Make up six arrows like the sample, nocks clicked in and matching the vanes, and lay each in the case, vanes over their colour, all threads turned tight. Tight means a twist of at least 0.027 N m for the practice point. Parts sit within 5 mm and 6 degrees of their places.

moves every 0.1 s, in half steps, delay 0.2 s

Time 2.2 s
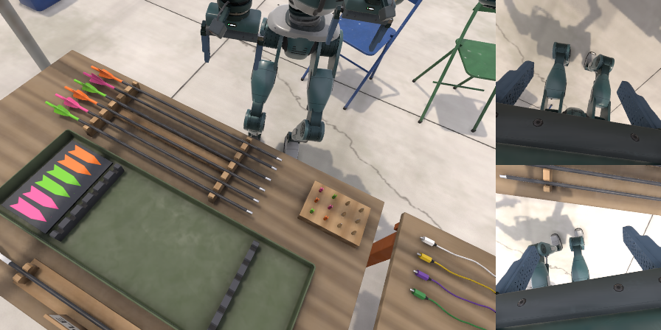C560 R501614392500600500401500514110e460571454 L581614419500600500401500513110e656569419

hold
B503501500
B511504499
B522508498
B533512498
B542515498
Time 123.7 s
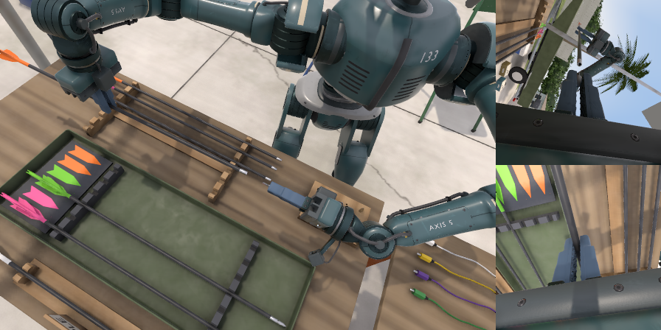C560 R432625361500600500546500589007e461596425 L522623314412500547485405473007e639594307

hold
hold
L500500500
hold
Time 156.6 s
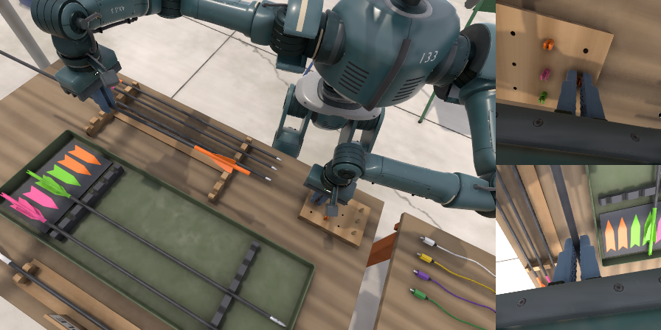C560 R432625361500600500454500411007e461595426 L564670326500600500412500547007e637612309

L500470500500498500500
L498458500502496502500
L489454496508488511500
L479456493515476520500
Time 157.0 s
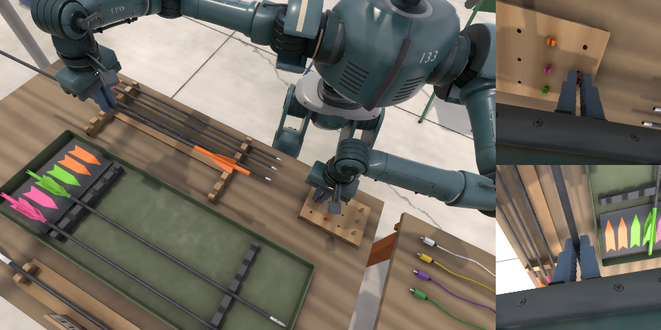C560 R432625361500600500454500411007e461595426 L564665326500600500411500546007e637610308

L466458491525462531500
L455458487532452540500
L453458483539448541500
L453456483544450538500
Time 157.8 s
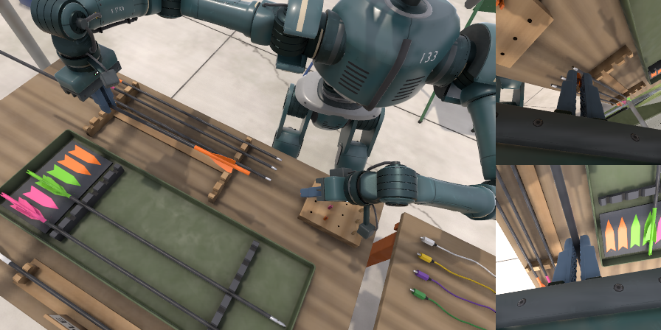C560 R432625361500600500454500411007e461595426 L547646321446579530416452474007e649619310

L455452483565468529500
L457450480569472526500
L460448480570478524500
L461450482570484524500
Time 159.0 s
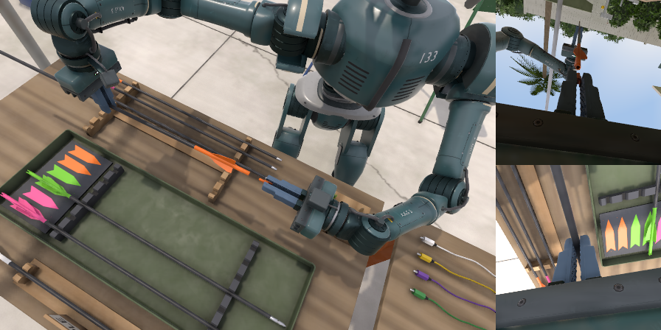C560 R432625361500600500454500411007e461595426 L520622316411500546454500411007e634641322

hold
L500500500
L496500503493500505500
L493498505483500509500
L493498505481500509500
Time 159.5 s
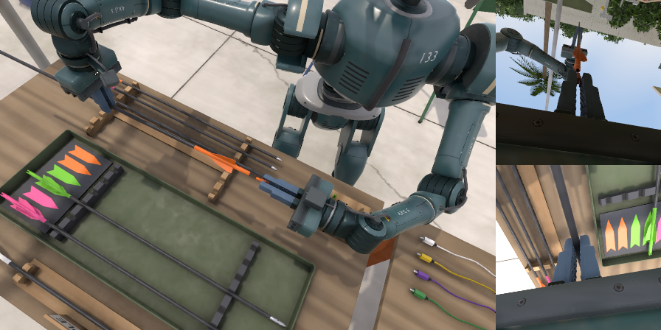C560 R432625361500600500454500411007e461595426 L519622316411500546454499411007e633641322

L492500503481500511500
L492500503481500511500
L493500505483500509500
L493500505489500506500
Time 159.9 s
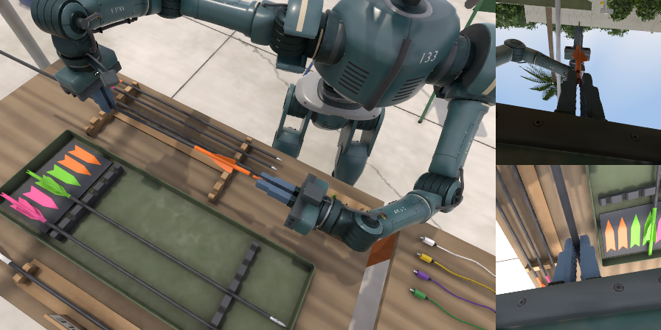C560 R432625361500600500454500411007e461595426 L517622317411500546454483413007e631642323

L491500505
L490500503
L492500503
L493500505
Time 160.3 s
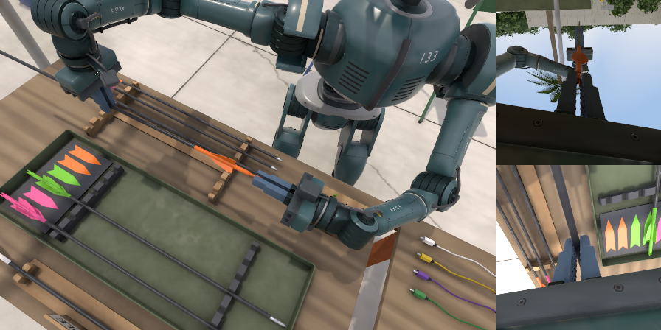C560 R432625361500600500454500411007e461595426 L515622318412500547455475414007e629642324

L493500505
L492500503
L494500503
L496500503
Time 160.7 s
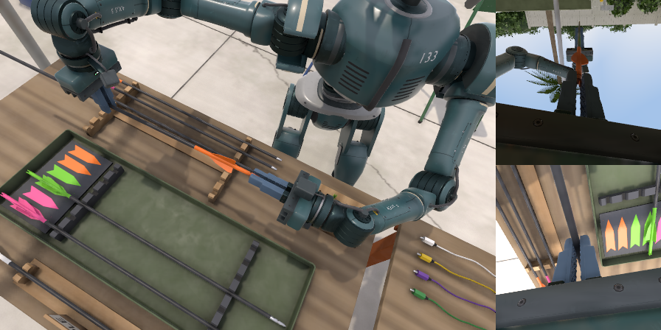C560 R432625361500600500454500411007e461595426 L514622319411500547455475414007e628642324

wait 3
L496500503
L493500505
L489500508
L487498510
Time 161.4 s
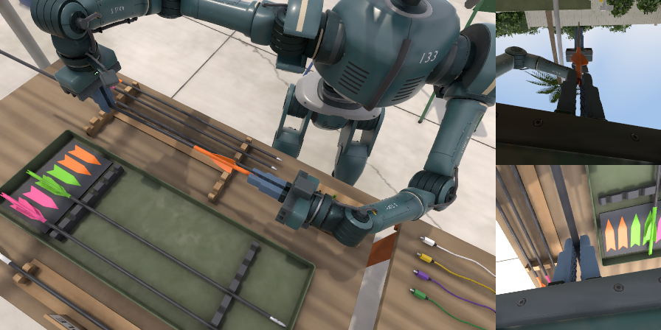C560 R431625362500600500453500411007e461595426 L513622319411500546455475414007e627642324

L487498510
L488498512
L488498512
hold
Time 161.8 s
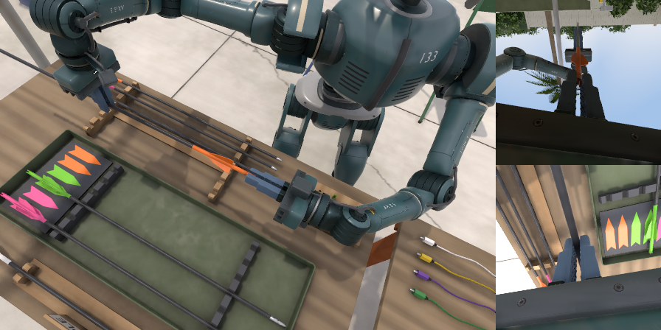C560 R431625362500600500453500412007e461595426 L512622319411500546455475414007e627641324

hold
L492498511
L493498509
L497498507
L501498504
L503498504
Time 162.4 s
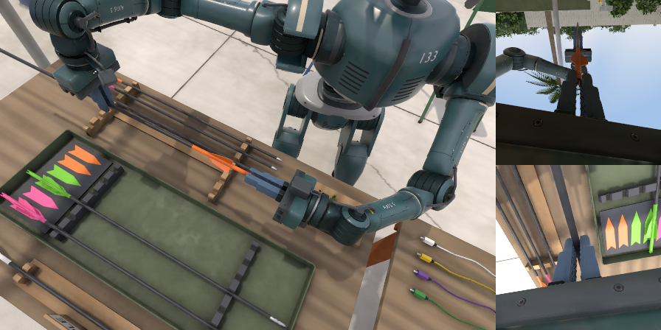C560 R431625362499600500453500412007e461595426 L512622319411500546455475414007e626641324

L504500501
L506500499
hold
hold
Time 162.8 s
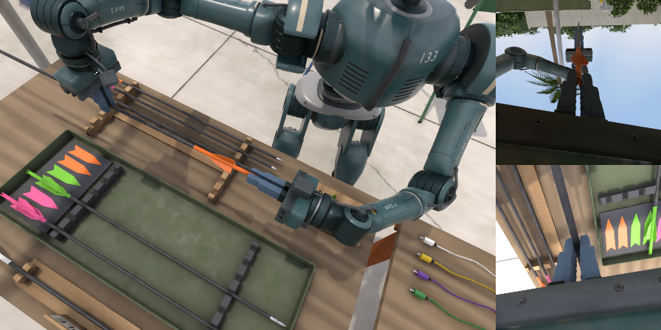C560 R431625362500600500454500411007e461595426 L513622319411500546455475414007e627641324

L502500500
hold
hold
L502500498500500500513
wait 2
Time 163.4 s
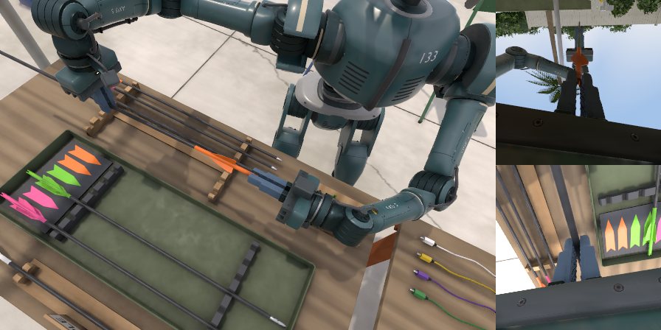C560 R432625361500600500454500411007e461595426 L513622319411500546455475414007e628642324

hold
hold
L511500494
L525500488
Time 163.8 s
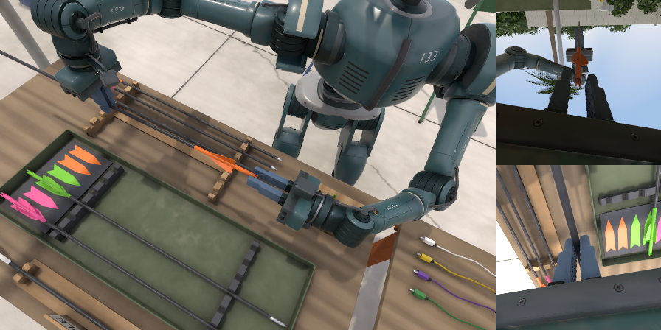C560 R432625361500600500454500411007e461595426 L513622319411500546455475414020e628642324

R503500495500490500500 L543504479505500495500
R505502491500476500500 L557508473510500486500
R508504487500456500500 L559516477523498468500
R513506482500440502500 L554524484539494450500
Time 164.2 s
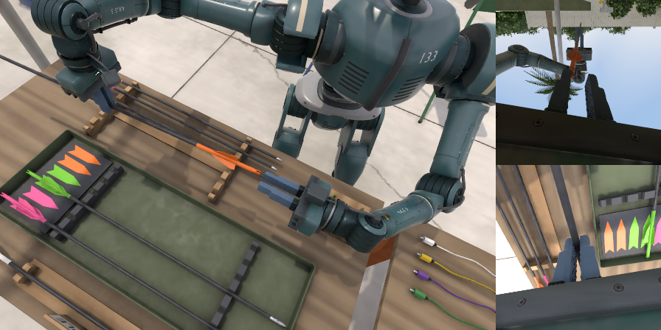C560 R432625361500600500459500409007e461595426 L521622316411501546454479413020e632642323

R514508476500432502500 L551532490549488436500
R516508471500428500500 L549536492554482429500
R518510471500428500500 L549538492554476427500
R521510468500428500500 L551540492554470427500
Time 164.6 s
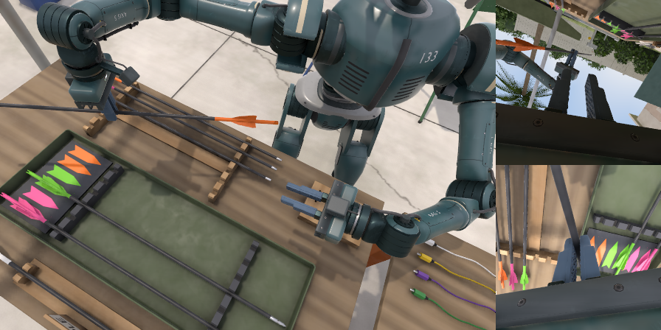C560 R435627356500600500505500400007e460595423 L533628312413523544461524411020e646636317

R521510466500428500500 L552538494552464429500
R523512462498426500500 L553538492550458430500
R523512462498428500500 L553536492544452433500
R525512462500428500500 L553536492541448435500
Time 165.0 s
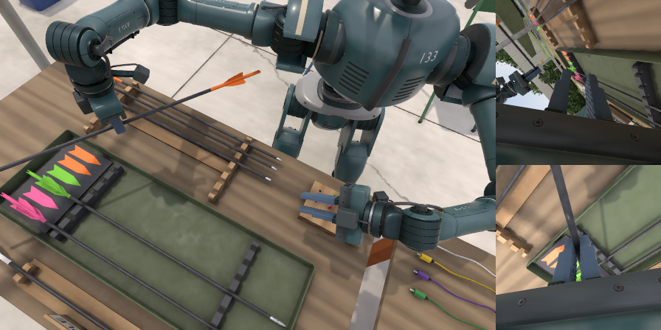C560 R439629349500600500558500418007e459595419 L544637311424552539509568427020e657622311

R524512460500426500500 L553536492539442435500
R524514458500426500500e497498468 L553536490535436438500
R526514458498428500500e497496468 L555534492529432441500
R528514457498428500500e497498468 L555534492526428443500e503466495
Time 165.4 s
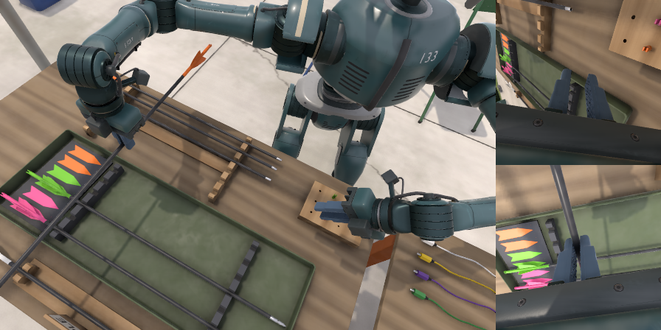C560 R445632340500600500593500463007e458596412 L557645309441575530567566466020e662608309

R528514457500428500500e499502464 L555534492520424446500e497458496
R528514455500428500500e500500460 L555532490514422447500e497466496
R528516455500428500500e500500460 L555530490511420452500e490456500
R529514453498426500500e502502457 L555532492505418455500e486450500
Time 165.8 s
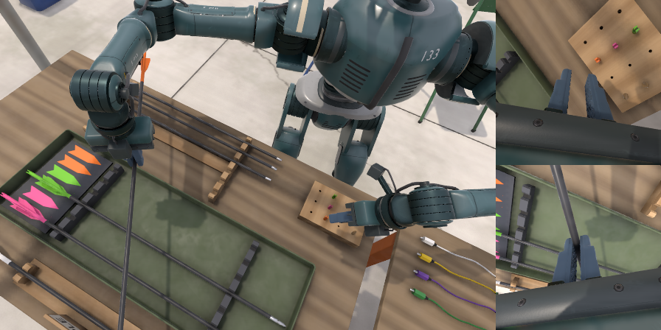C560 R451635330500600500598500519007e458596404 L569652307464592517592532522020e663597308

R529514451498426500500e504504457 L555530490498418458500
R529516453500430498500e507504454 L551526492494422462500
R526528458500438500500e506504461 L540518494494440473500
R521544466498452500500 L526512496496462484500
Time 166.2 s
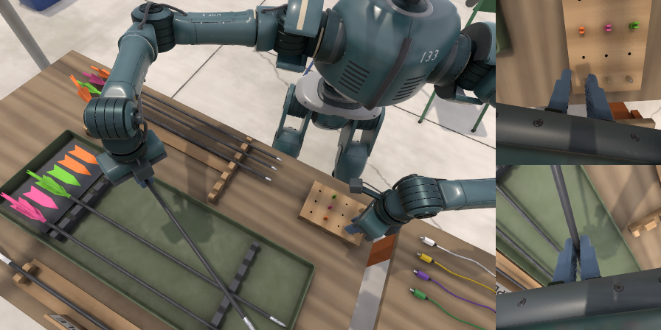C560 R458639320500600500573500569007e458596395 L581659305490599504567504574020e661589308

R513566480498470500500 L512506498497482492500
R505584493500488500500
R502584498500496500500 L500500500500500500500
R500572500
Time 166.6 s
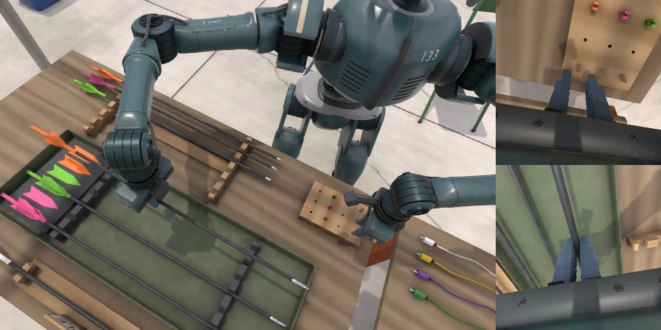C560 R461651314500600500548500588007e459598389 L586661304500600500547500588020e659586308

R500550500
R500530502
R500512500
R500502500
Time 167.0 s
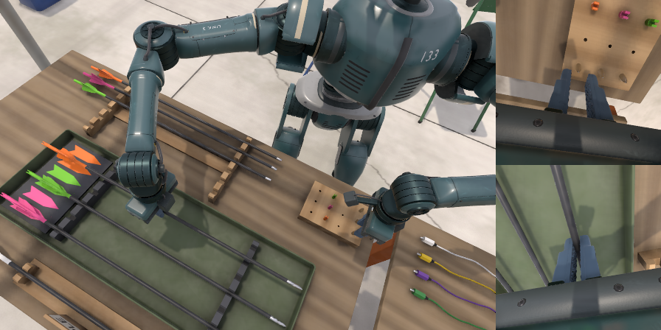C560 R462665313500600500547500588007e459602388 L586661304500600500547500589020e659586308

hold
hold
R500504500
R500510498500500498500
R499518496
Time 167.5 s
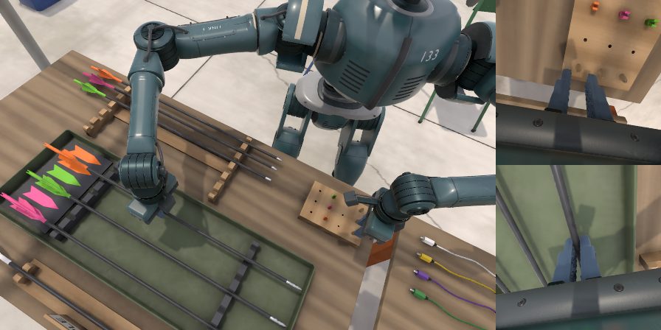C560 R462666314500600500547500588007e460602388 L586661304500600500547500588020e659586308

R501522496
R502522498
R500520500
R500514500
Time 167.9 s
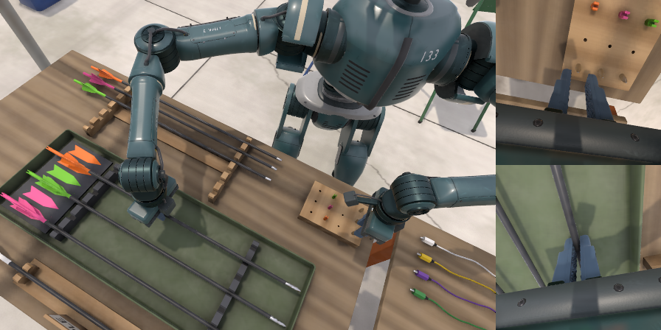C560 R462669313500600500547500588007e460603387 L586661304500600500547500588020e659586308

R500508500
R500504500
hold
hold
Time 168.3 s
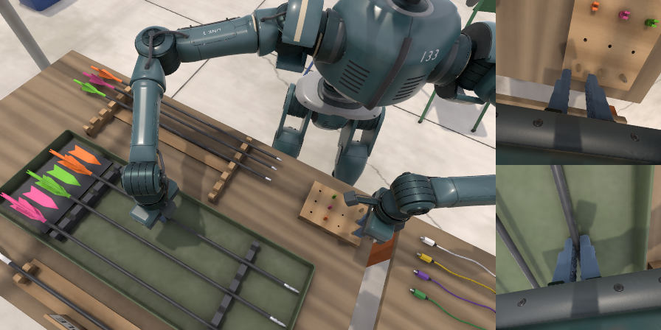C560 R462673313500600500547500588007e460604387 L586661304500600500547500588020e659586308

R500500500500500500515
hold
hold
hold
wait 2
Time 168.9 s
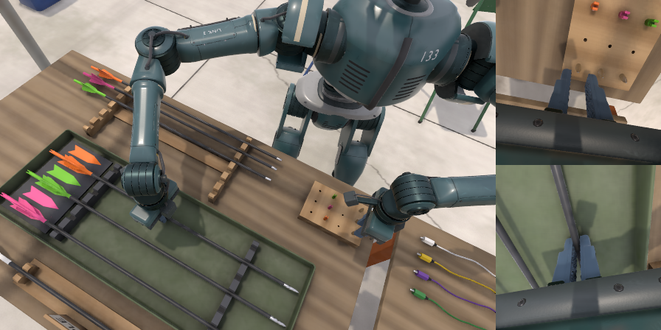C560 R462673313500600500547500588009e460604386 L586661304500600500547500588020e659586308

R500498500
R500488500
R500474502
R501456504
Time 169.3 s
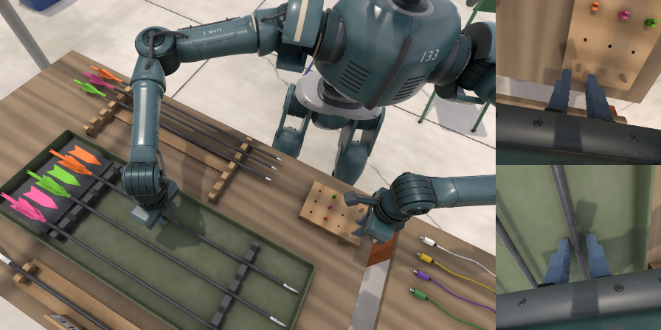C560 R462672313500600500547500588022e460604387 L586661304500600500547500588020e659586308

R498444512
R496452537
R494468564
R489484589
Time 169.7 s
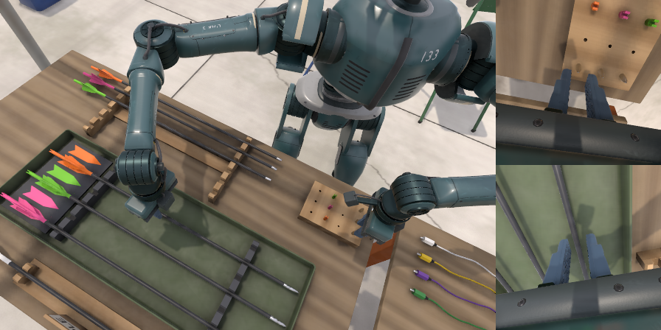C560 R461662315500600499547500588022e459602389 L586662304500600500547500588020e659586308

R488498605
R487504611
R487504613
R487502613e522480606
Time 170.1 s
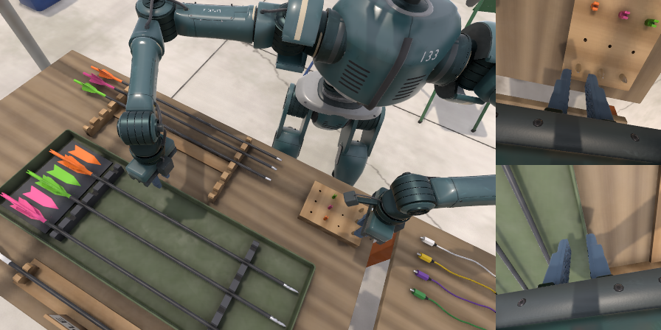C560 R459660336500600499547501588022e458598408 L586661304500600500547500588020e659586308

R489504611
R488504609
R488506609
R490512597e546482578
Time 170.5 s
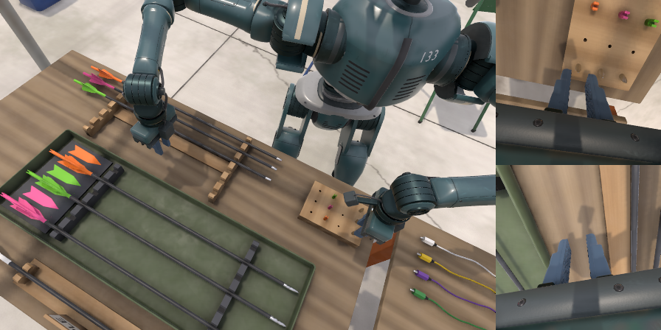C560 R456660361500600499547501588022e463593432 L586661304500600500547500588020e659586308

R490516578e539490559
R492516552e525494535
R497512531
R500506514
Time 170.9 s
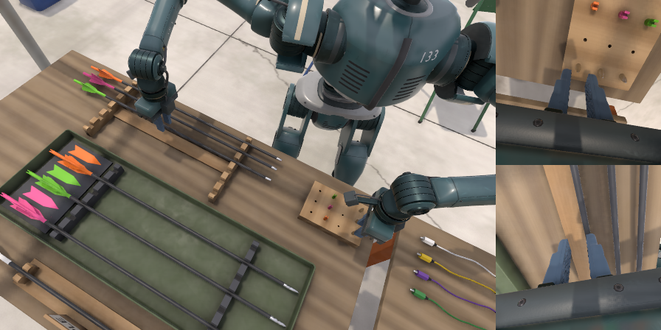C560 R454663381500600500547500588022e472589449 L586661304500600500547500588020e659586308

hold
hold
hold
R498510498500500502500 L498506500
R498520498 L498512500
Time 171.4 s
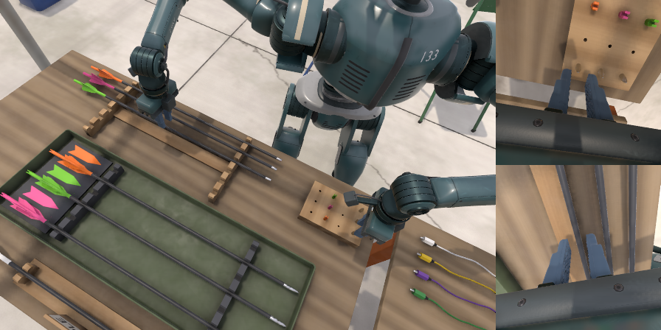C560 R454664383500600500547500588022e475588452 L586661304500600500547500588020e659586308

R498530500 L500520500
R498536500500498500500 L500526500
R500530500 L498528500
R500520500 L498528500
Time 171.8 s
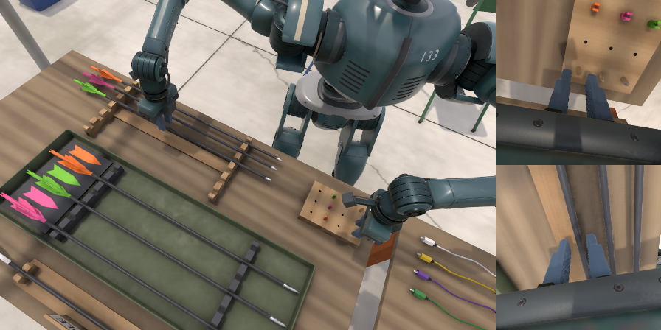C560 R453668383500600500547500588022e473588450 L586664304500600500547500588020e658587308

R500510500 L500520500
L500512500
L500506500
hold
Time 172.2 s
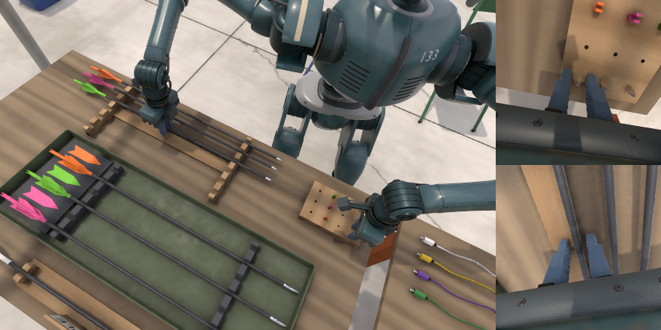C560 R453673383500600500546500589022e472588449 L586670304500600500547500588020e657590307

R500500500500500500478 L500500500500500500480
hold
hold
hold
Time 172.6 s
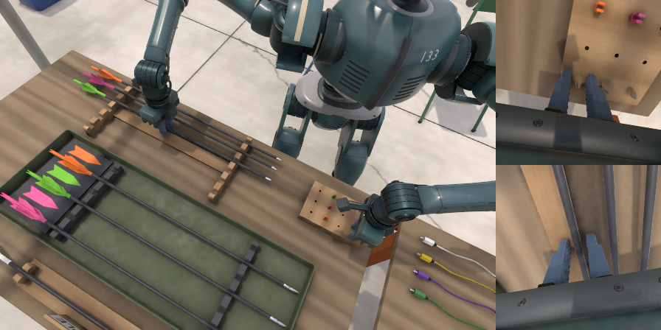C560 R453673383500600500546500589022e472588449 L586670304500600500547500588018e657591307

hold
hold
hold
hold
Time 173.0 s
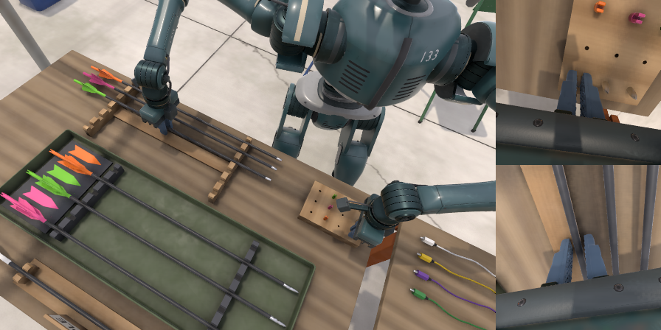C560 R453673383500600500546500589012e472588449 L586670304500600500547500588007e657591307

hold
hold
R500490500 L500492500
R500478498 L500484500
